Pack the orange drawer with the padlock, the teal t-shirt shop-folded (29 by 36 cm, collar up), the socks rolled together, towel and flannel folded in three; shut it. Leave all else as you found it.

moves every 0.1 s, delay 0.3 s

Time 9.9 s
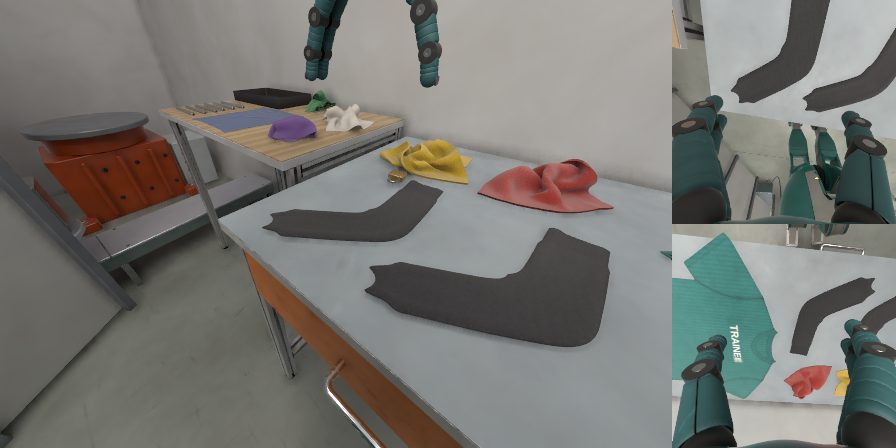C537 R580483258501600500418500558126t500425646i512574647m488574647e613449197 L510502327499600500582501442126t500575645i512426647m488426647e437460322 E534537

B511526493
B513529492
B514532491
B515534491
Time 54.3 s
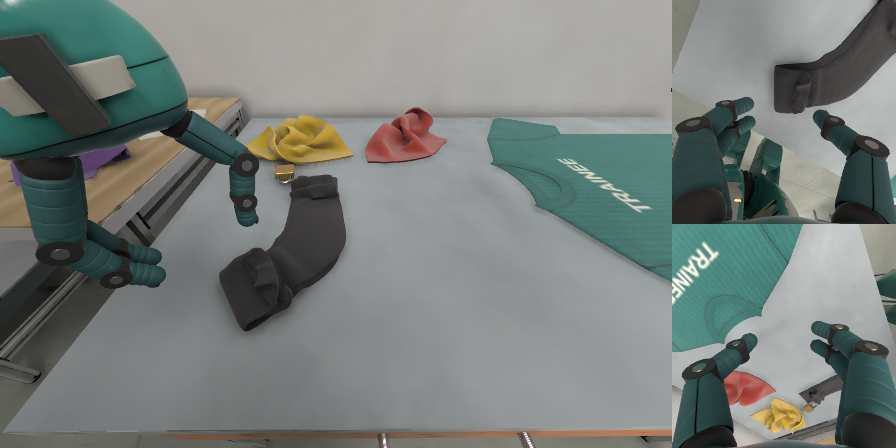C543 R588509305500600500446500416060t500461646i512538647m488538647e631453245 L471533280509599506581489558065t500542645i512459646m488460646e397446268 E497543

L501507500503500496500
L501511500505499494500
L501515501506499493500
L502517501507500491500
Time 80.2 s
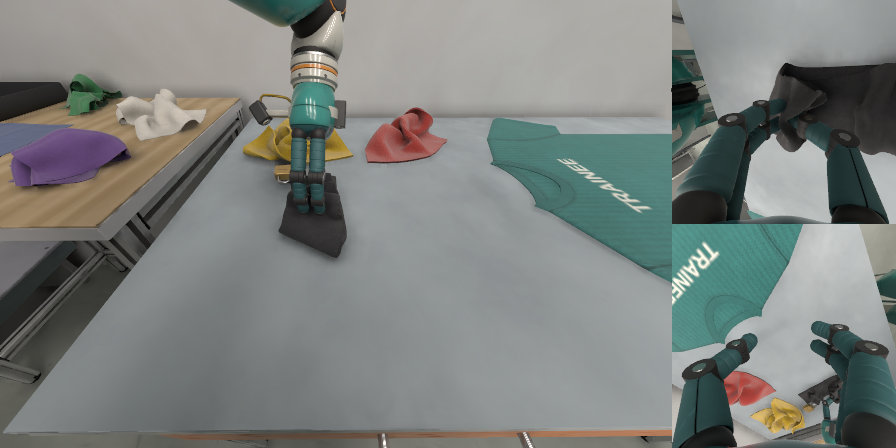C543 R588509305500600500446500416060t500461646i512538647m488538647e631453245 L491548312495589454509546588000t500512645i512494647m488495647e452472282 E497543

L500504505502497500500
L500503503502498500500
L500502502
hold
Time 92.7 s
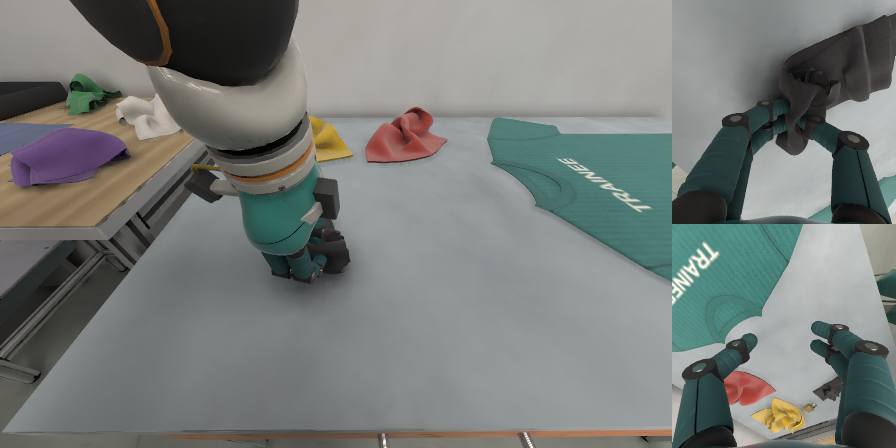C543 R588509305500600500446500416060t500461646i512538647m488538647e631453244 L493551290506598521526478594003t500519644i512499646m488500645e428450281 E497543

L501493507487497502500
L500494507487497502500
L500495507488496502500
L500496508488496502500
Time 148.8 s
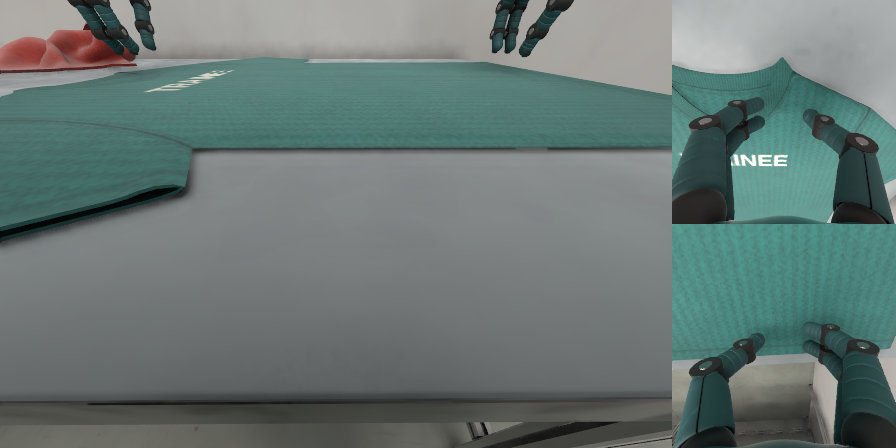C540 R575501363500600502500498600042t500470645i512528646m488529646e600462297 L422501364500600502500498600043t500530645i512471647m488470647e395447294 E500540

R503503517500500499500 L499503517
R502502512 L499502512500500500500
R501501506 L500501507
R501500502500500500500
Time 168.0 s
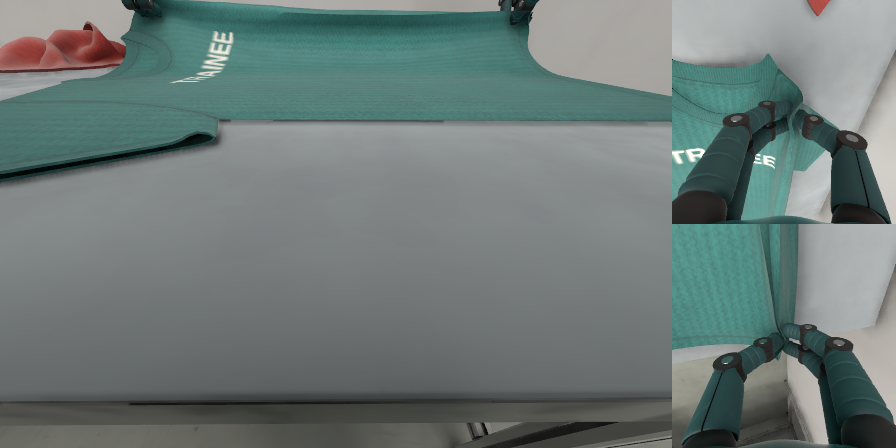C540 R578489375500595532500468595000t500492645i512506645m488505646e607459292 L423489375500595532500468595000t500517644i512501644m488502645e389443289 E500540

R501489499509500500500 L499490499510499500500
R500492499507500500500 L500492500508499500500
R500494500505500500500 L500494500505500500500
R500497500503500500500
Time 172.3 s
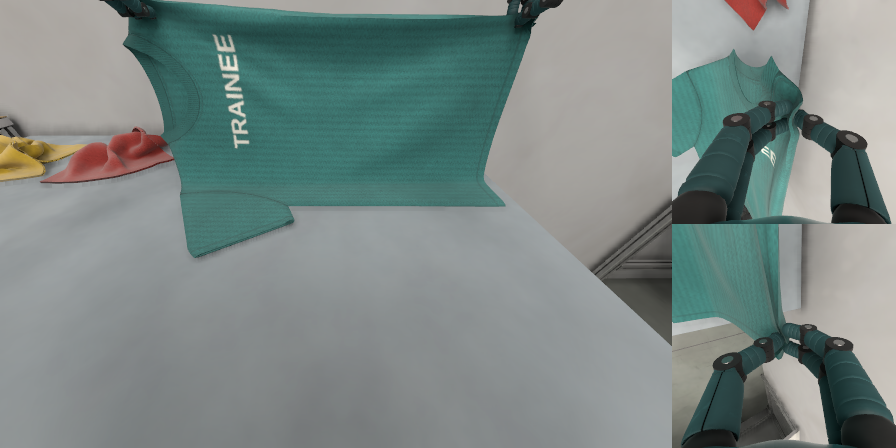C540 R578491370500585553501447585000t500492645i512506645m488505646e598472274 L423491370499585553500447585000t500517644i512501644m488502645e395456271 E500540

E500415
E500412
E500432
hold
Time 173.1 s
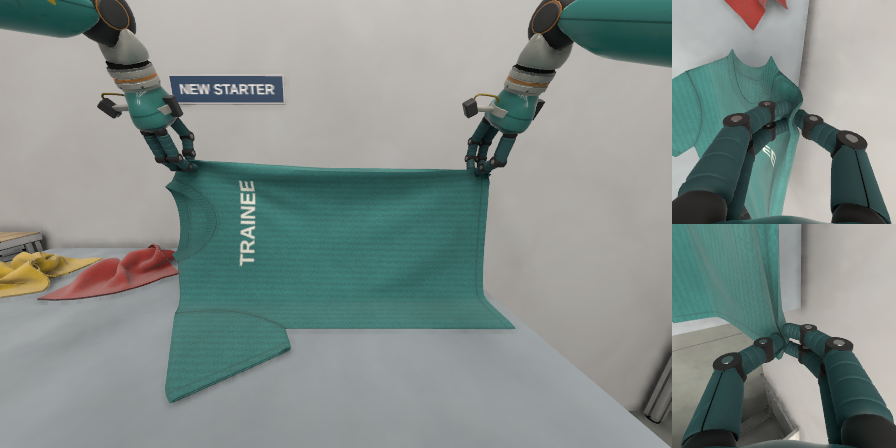C515 R578503367500585553501447585000t500492645i512506645m488505646e598484271 L423503368500585553500447585000t500517644i512501644m488502645e395468269 E500515

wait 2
R500495501501500500500 L500495501501500499500
R500491503502500500500 L500491503502500499500
R500486506504500500500 L499486506504500500500
R500482508506500500500 L500482508506500500500
R500479509507500500500 L500479509507500500500
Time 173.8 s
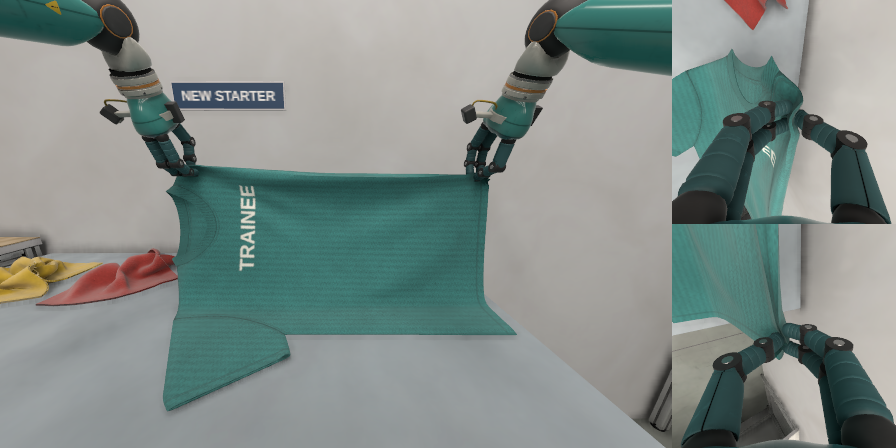C514 R578502368500584554501446584000t500492645i512506645m488505646e598483271 L423502368500584554500446584000t500517644i512501644m488502645e395467268 E500514

R501478509507500500500 L499478509508500500500
R501478509507500500500 L499478509508500500500
R500478510508500499500 L500477510507500500500
R500478510508500499500m500479489 L500477510507500500500
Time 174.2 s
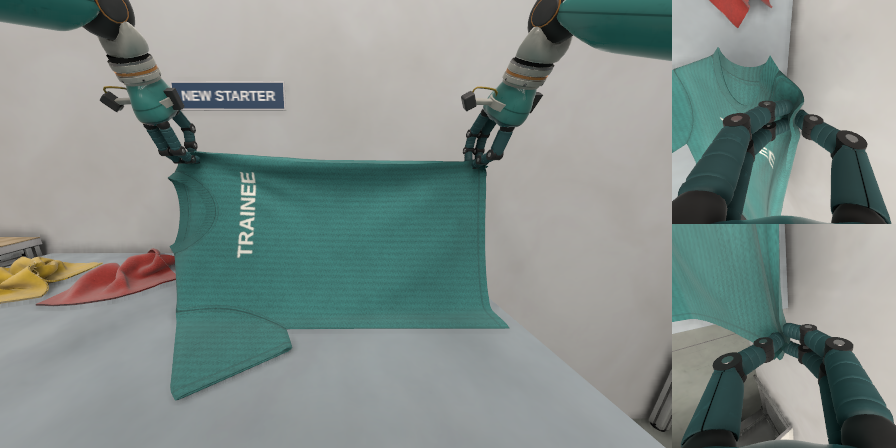C514 R578494371500579561501439579000t500492645i512506645m488505646e597480272 L423494372500579561500439579000t500517644i512501644m488502645e395465268 E500514

R500478510507500500500 L500478510508500500500
R500477510507500500500 L499478510508500500500
R500478510508500500500 L499477510508500500500t500478489
R500478510508500500500 L500478510507500500500
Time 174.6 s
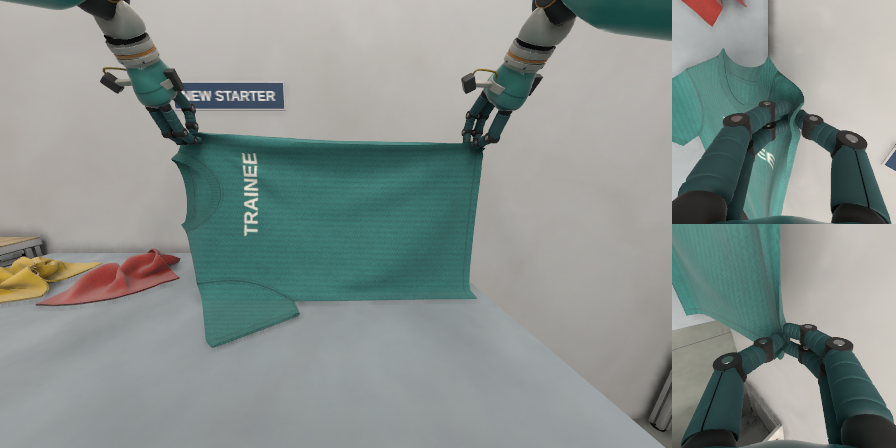C514 R578483377500571570500430571000t500492645i512506645m488505646e596477273 L423483377501571570500430571000t500517644i512501644m488502645e396463269 E500514

R500478511508500500500 L500479511507500500500
R500478511508500500500 L500478511508500500500
R500479510507500500500 L500478511508500500500
R500478510507500500500 L500478510508500500500
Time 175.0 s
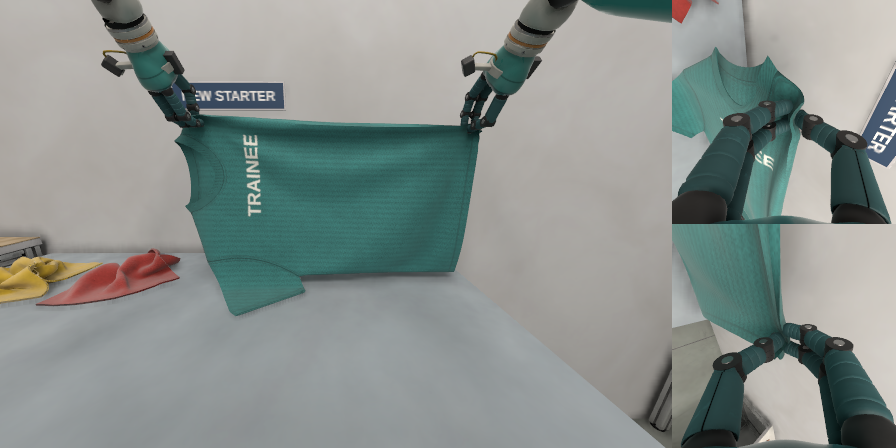C514 R578474381500564577500423564000t500492645i512506646m488505646e594474274 L423474381501564577500423564000t500517644i512501644m488502645e398460270 E500514

R500478511508500500500 L499479510507499500500
R500478511508500500500 L500478511507499499500
R500479511507500500500 L500478511508500500500
R500478511507501500500 L499479511508500500500
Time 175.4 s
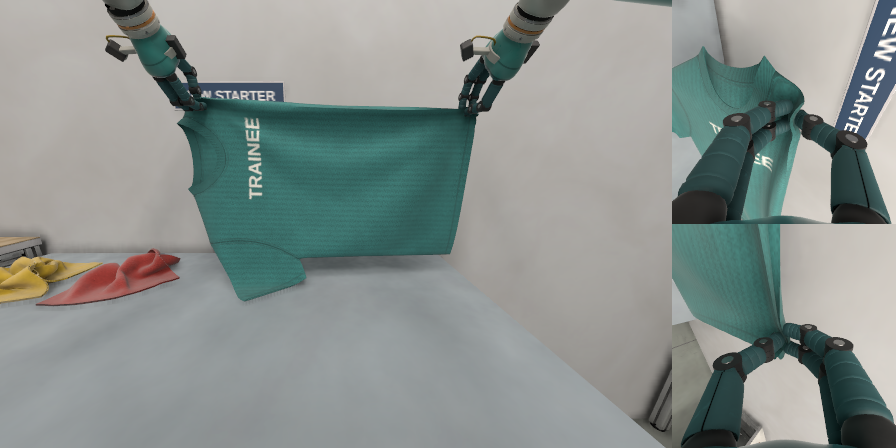C514 R578463386500554584500416554000t500492645i512506646m488505647e591471275 L423464387500554584500416554000t500517644i512501644m488502645e401458271 E500514

R500479511508501500500 L499478511508500500500
R500479511508500500500 L500478511508500500500
R501479511507500500500 L500480511507500500500
R501479511507500500500 L500480511507500500500
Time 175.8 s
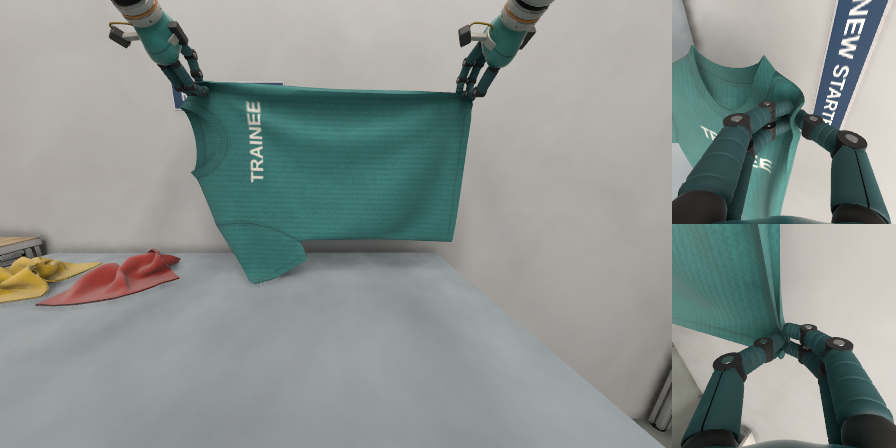C514 R578455391501546589500411546000t500492644i512506646m488506647e588466276 L423455391501545589500411546000t500517644i512501644m488502645e404456272 E500514

R500482510507500500500 L500482510507500500500
R500487507505500500500 L499486508505499500500
R500490505504500500500 L500490505504499500500
L500494502502500500500
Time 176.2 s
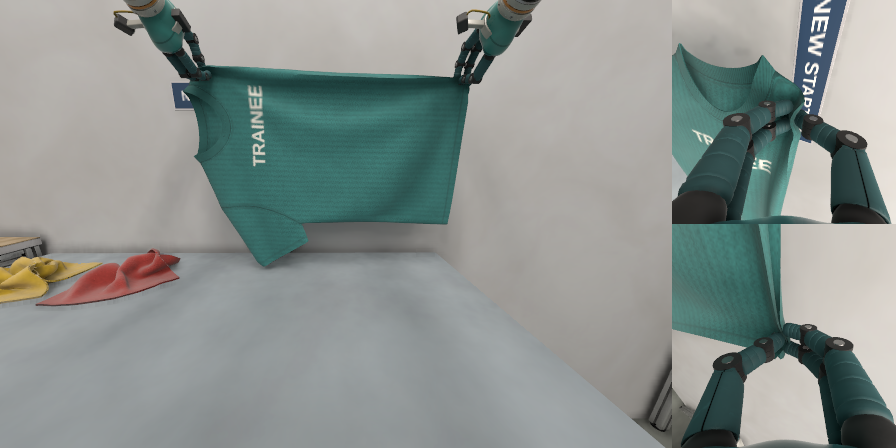C514 R578445397500535594500406535000t500492644i512506646m488506647e583462277 L423445397501535594500406535000t500517644i512501644m488502645e409454274 E500514

R500498500
R500499500
hold
hold
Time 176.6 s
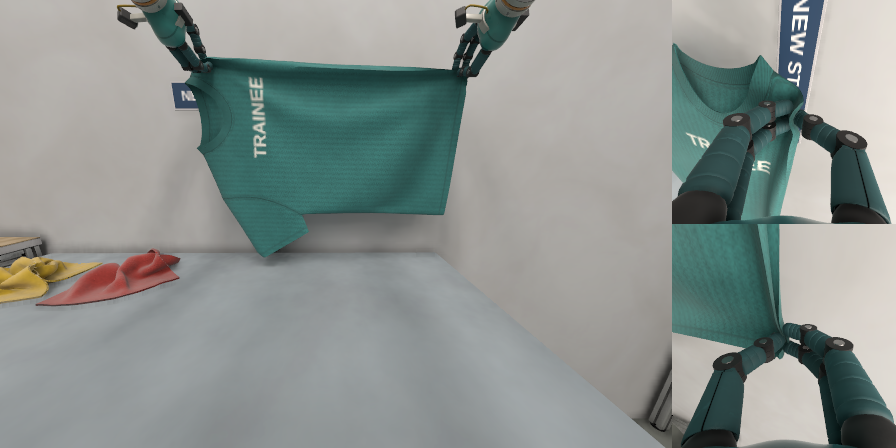C514 R578442398500532595500405532000t500492644i512506646m488506647e582460277 L423442398501532595500405532000t500516644i512501644m488502645e411453275 E500514

hold
hold
hold
hold
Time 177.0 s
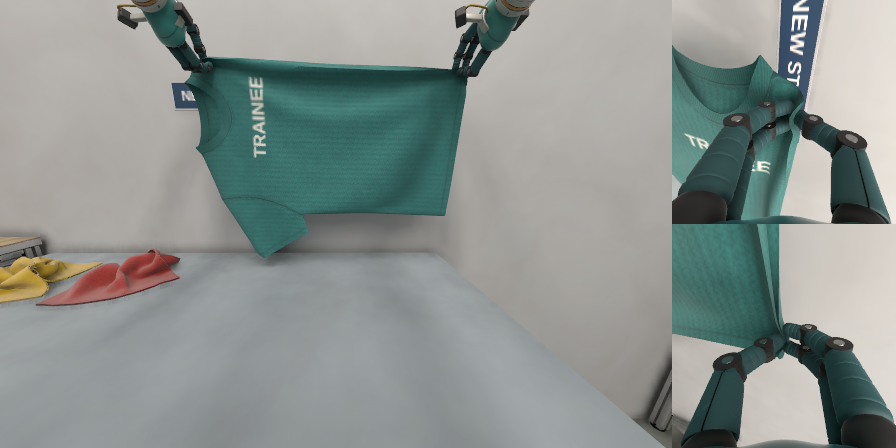C514 R578442398500532595500405532000t500492644i512506646m488506647e582460277 L423442398501532595500405532000t500516644i512501644m488502645e411453275 E500514

hold
hold
hold
hold
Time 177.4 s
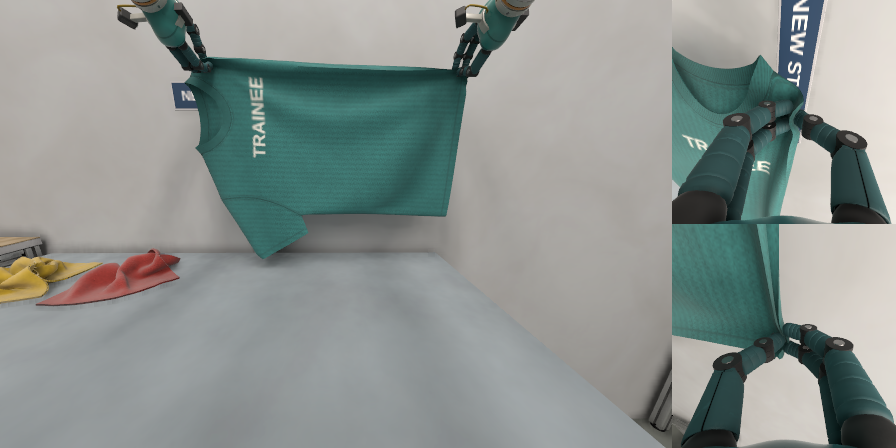C514 R578442398500532595500405532000t500492644i512506646m488506647e582460277 L423442398501532595500405532000t500516644i512501644m488502645e411453275 E500514

hold
hold
hold
hold
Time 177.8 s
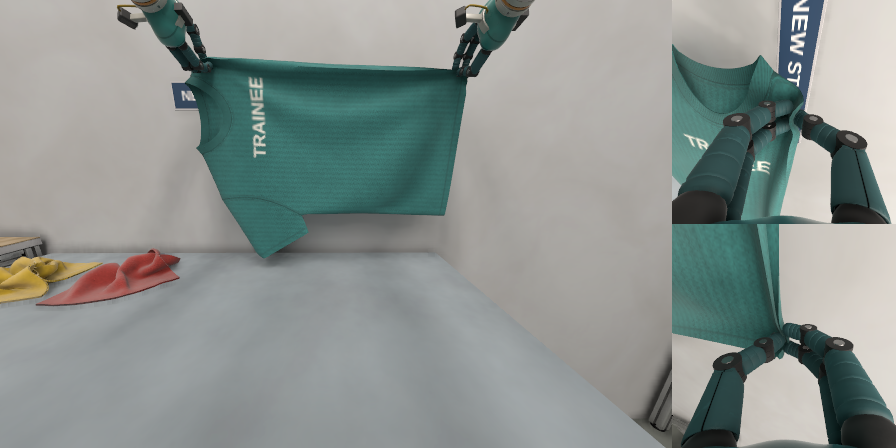C514 R578442398500532595500405532000t500492644i512506646m488506647e582460277 L423442398501532595500405532000t500516644i512501644m488502645e411453275 E500514

hold
hold
hold
hold
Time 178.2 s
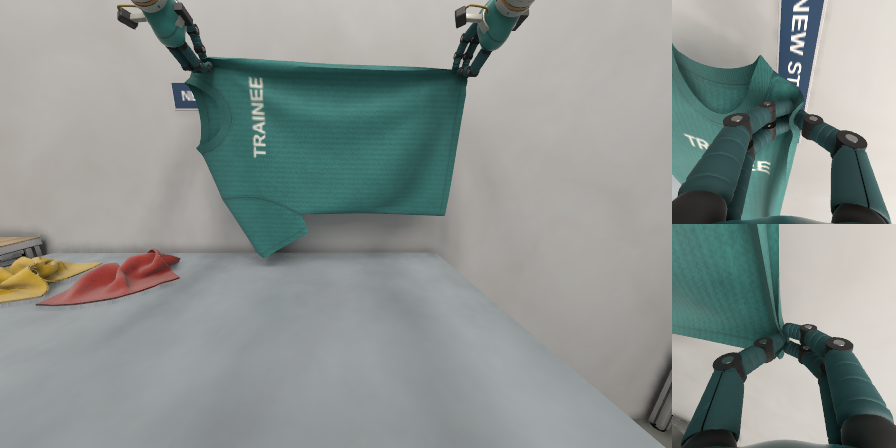C514 R578442398500532595500405532000t500492644i512506646m488506647e582460277 L423442398501532595500405532000t500516644i512501644m488502645e411453275 E500514

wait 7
R500503497 L500503497
R500506494499500500500 L500506494
R501510491 L499509491499500500500
R501511488499500500500 L500510488498500500500
R501514485498500500500 L500514485498499500500
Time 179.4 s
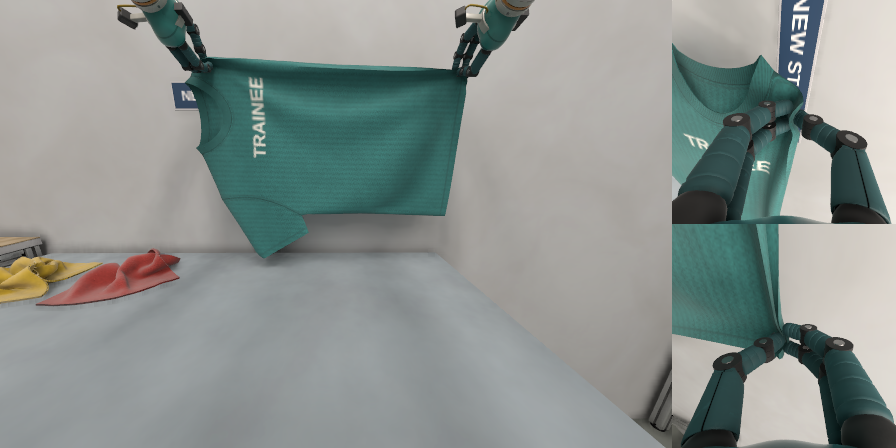C514 R578443397500532595500405532000t500492644i512506646m488506647e584462277 L423443397501532595500405532000t500516644i512501644m488502645e408454274 E500514

R501513484498500500500e520514493 L500514484498499500500
R500513483498500500500e520513492 L499513483498500500500
R500513482497500500500 L500512482498501500500
R501514482497500500500 L500513482497500499500
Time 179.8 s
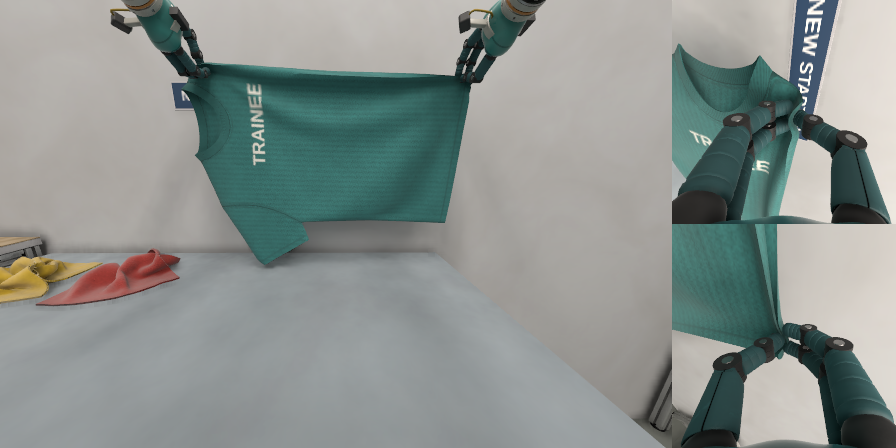C514 R578449391500534594500406534000t500492644i512506646m488506647e592470275 L423449392500534594500406534000t500516644i512501644m488502645e400457270 E500514

R501512482498500500500 L500512482497500500500
R501512482498500500500 L500511481497500500500
R501512482497500500500 L500512481
R500511481497500500500 L500512481498500500500
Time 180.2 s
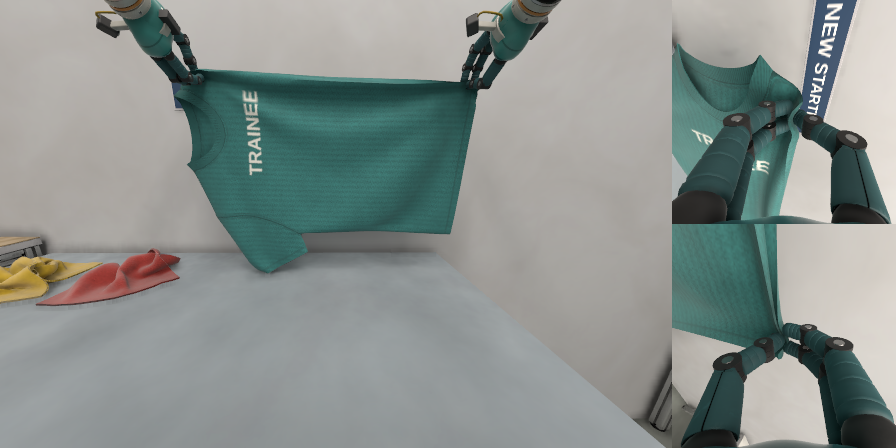C514 R578455383501538593500407538000t500492644i512506646m488506647e599475271 L423455383500538593500407538000t500516644i512501644m488502645e392460266 E500514

R500512481497500500500 L499512482497500500500
R501513482497500500500 L500511482497500500500
R501513483 L500512482497500500500
R501512483498500500500 L500513482
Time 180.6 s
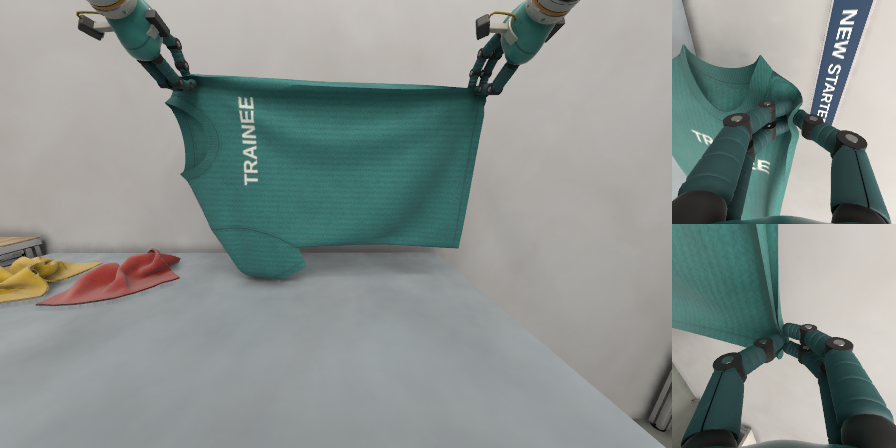C514 R578460375501541591500409541000t500492644i512506646m488506647e605480267 L423460376500540591500409540000t500516644i512501644m488502645e386461261 E500514

R500513482497500500500 L500513483498500500500
R500513483 L500514483498501500500
R501514483498500500500 L499514483498500500500
R501514483498500500500 L500514483497500500500
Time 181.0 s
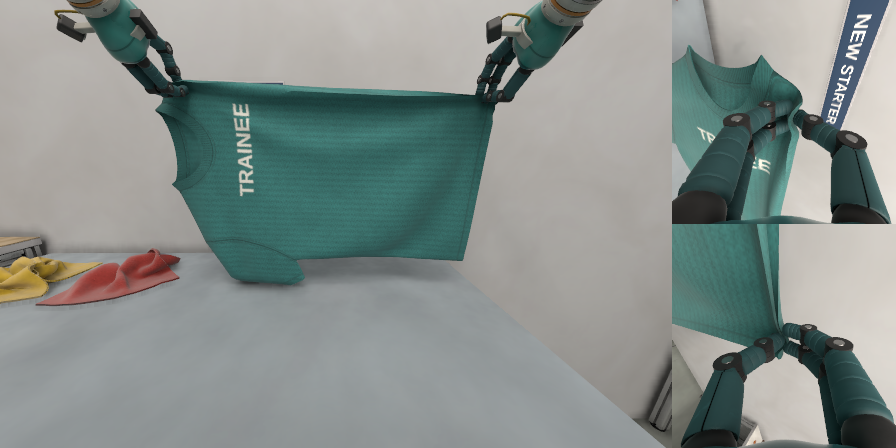C514 R578466366501544590500410544000t500492644i512506646m488505647e610484263 L423466367500544590500410544000t500516644i512501644m488502645e381463256 E500514

R501513483498500500500 L500513483
R500514484498500500500 L500513483498500500500
R500514484498500500500 L500514483498500500500
R501514483498500500500 L500514484498500500500
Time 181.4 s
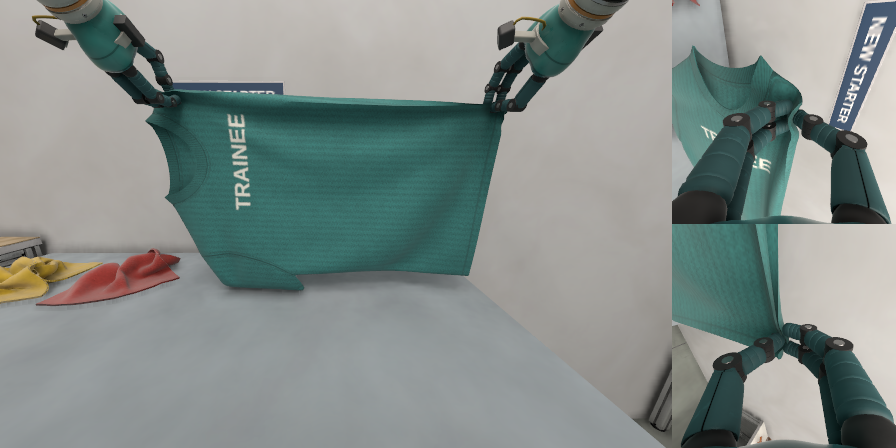C514 R578472360501546589500411546000t500492644i512506646m488505647e615488258 L423472360500547589500411547000t500516644i512501644m488502645e377464251 E500514

R501514483497500500500 L500515484498500500500e493497489
R500515484e510503489 L500514484498500500500
R500515484498500500500 L500514484498500500500
R500514484498500500500 L500515484497500500500
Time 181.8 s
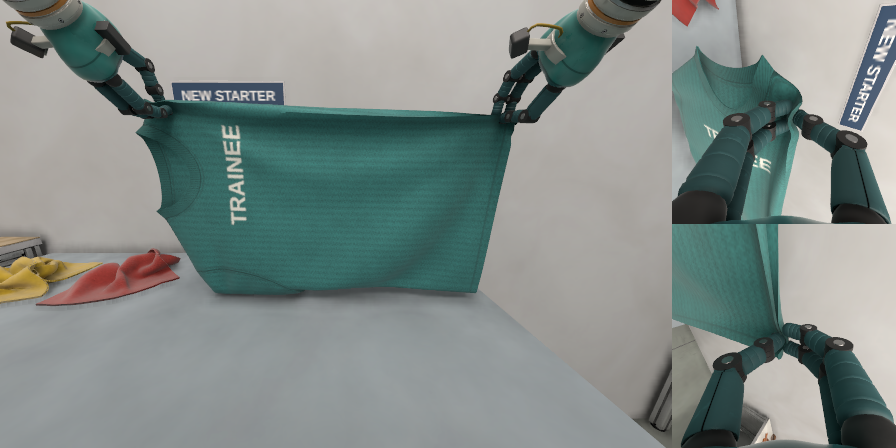C514 R578478352501549587500413549000t500492644i512506646m488505647e618491254 L423478353500549587500413549000t500516644i512501644m488502645e373464246 E500514

R501514484498500500500 L499515484
R501514485498500500500 L500514485498500500500
R500513486498500500500 L500513486498500500500
R500510490 L500510490
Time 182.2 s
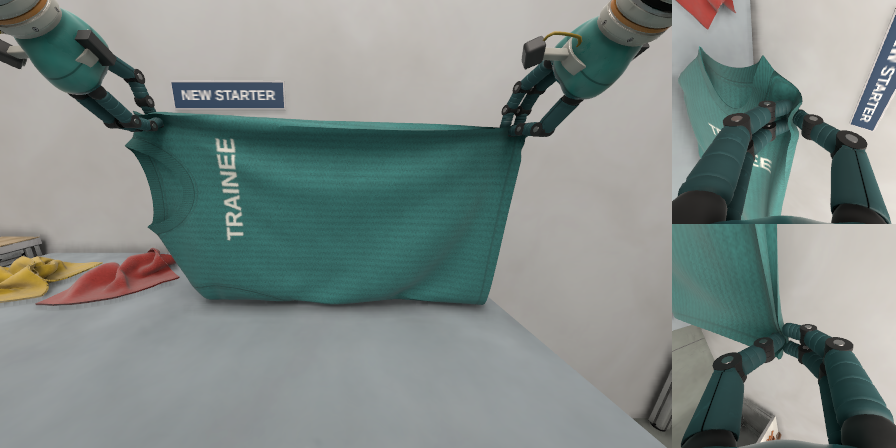C514 R578484345501551586500414551000t500492644i512506646m488505647e622493248 L423484346500552586500414552000t500516644i512501644m488502645e370463241 E500514

R501507493499500500500 L500507493499500500500
L500503496
R500501499
hold
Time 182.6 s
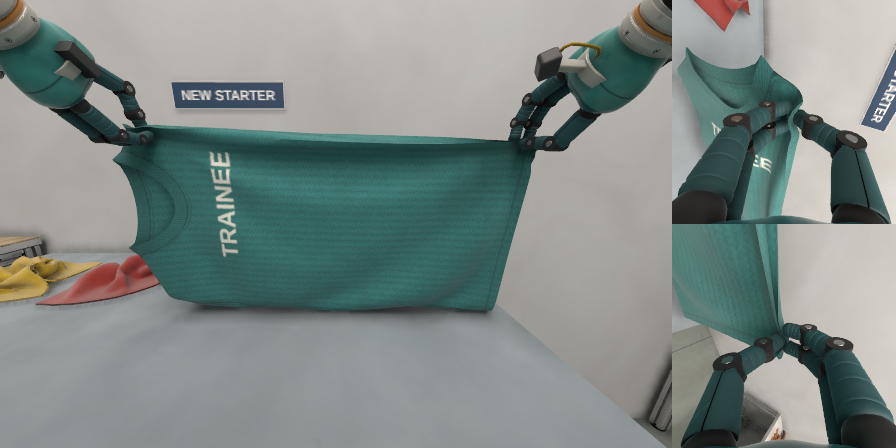C514 R578490340501553585500415553000t500492644i512506646m488505647e625495245 L423490340500553585500415553000t500516644i512501644m488502645e369464238 E500514

hold
hold
hold
hold
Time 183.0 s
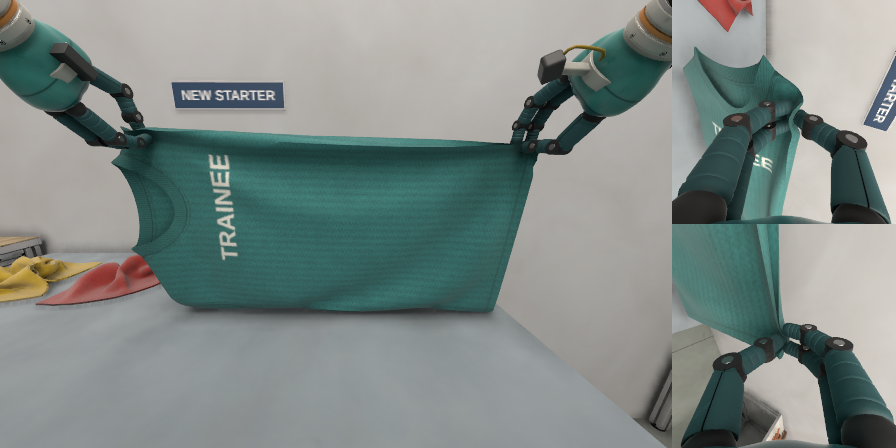C514 R578490339501554584500416554000t500492644i512506646m488505647e625495245 L423490340500554584500416554000t500516644i512501644m488502645e369464238 E500514

hold
hold
hold
hold
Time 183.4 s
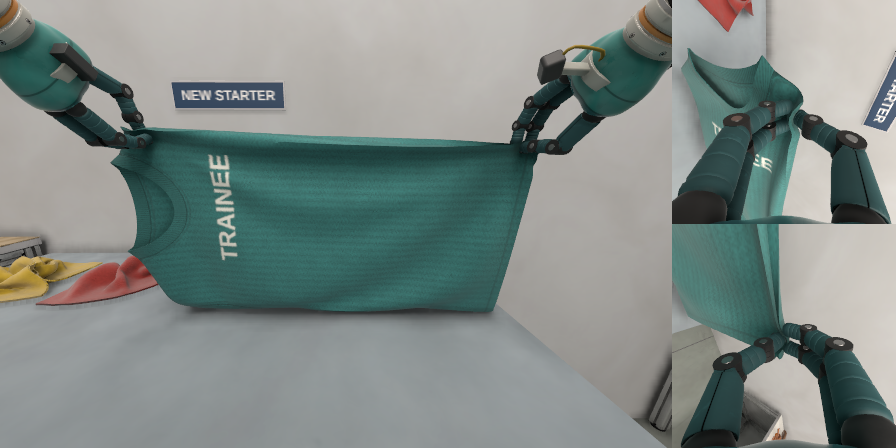C514 R578490339501554584500416554000t500492644i512506646m488505647e625495245 L423490340500554584500416554000t500516644i512501644m488502645e369464238 E500514

hold
hold
hold
hold
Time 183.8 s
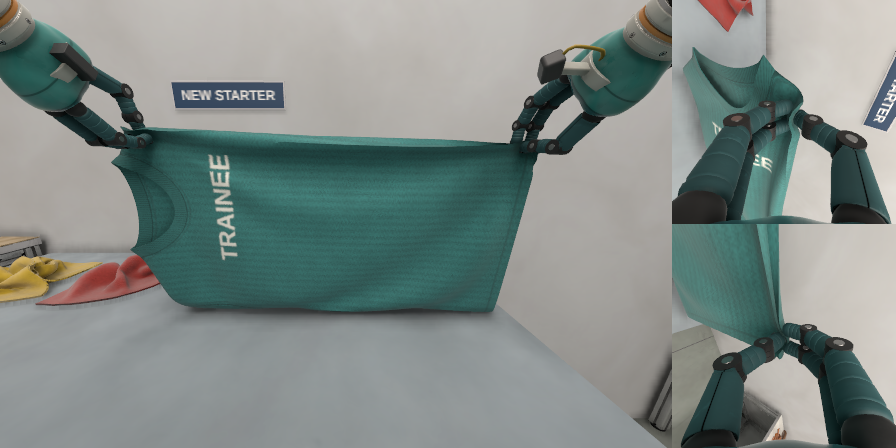C514 R578490339500554584500416554000t500492644i512506646m488505647e625495245 L423490340500554584500416554000t500516644i512501644m488502645e369464238 E500514

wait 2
B492500500
B477500500
B462500500
B453500501
L499497495 B453499501
B462499500
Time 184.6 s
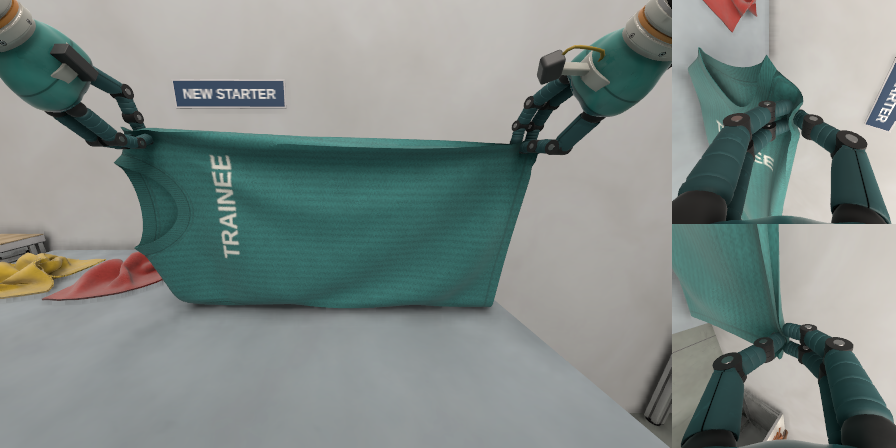C514 R578490339501554584500416554000t500492644i512506646m488505647e625495247 L423490340500554584500416554000t500516644i512501644m488502645e369464241 E500514

B478500500
hold
hold
hold
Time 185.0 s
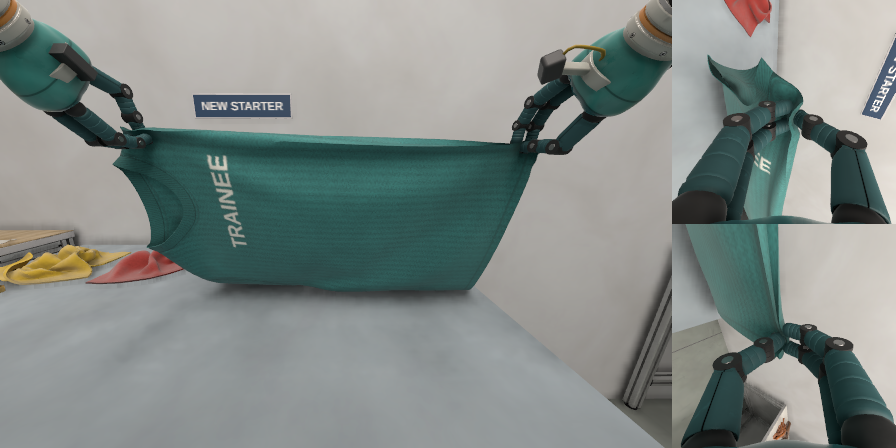C514 R578490339500553585500415553000t500492644i512506646m488505647e625495246 L423490340500553585500415553000t500516644i512501644m488502645e368464239 E500514

hold
hold
hold
hold
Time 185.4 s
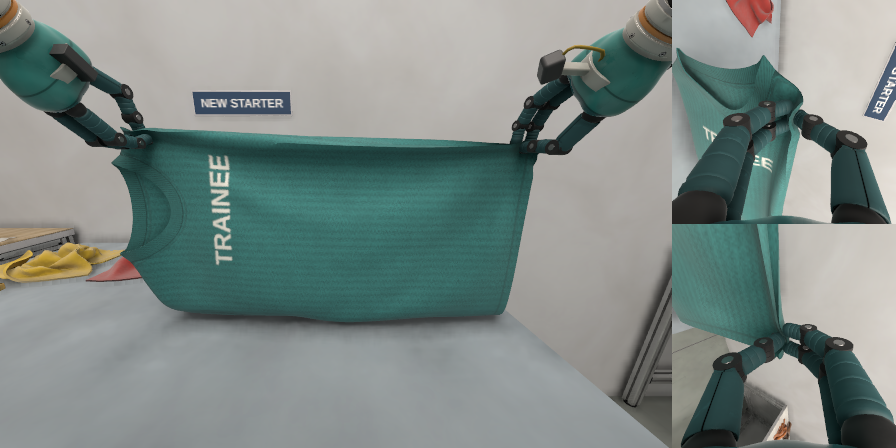C514 R578490339500554584500416554000t500492644i512506646m488505647e625495244 L423490340500554584500416554000t500516644i512501644m488502645e369464238 E500514

hold
hold
hold
hold
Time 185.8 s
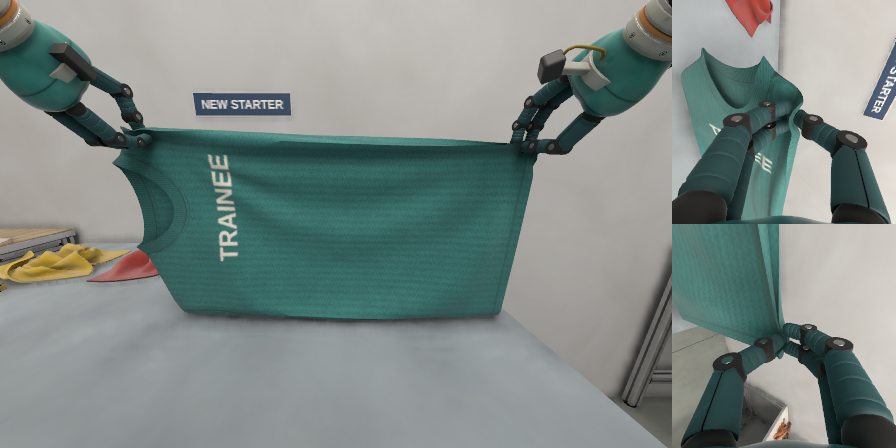C514 R578490339501554584500416554000t500492644i512506646m488505647e625495245 L423490340500554584500416554000t500516644i512501644m488502645e369464238 E500514

hold
hold
R500500500 L500500500
hold
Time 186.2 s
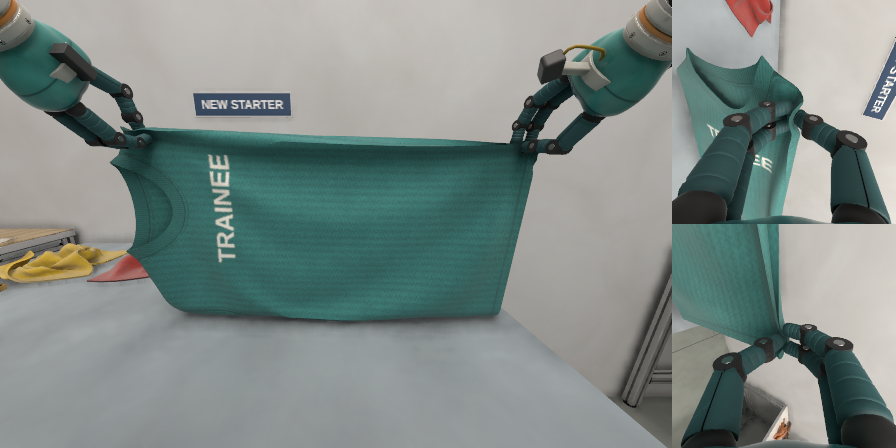C514 R578490339501554584500416554000t500492644i512506646m488505647e625495245 L423490340500554584500416554000t500516644i512501644m488502645e369464238 E500514

hold
R500502498 L500503498
R500505495499500500500 L500505495499500500500
R501509492498500500500 L500508492498500500500
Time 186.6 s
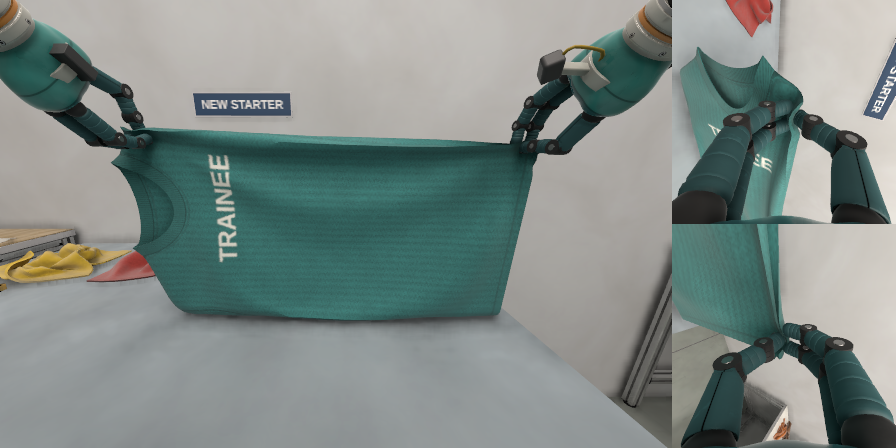C514 R578490339500554584500416554000t500492644i512506646m488505647e625495245 L423490340500554584500416554000t500516644i512501644m488502645e369464238 E500514

R501511489497500500500 L500511490497500500500
R501513488497500500500 L500513488497500500500
R501513487497500500500 L500514487497500500500
R501515487496500500500 L500515487496500500500
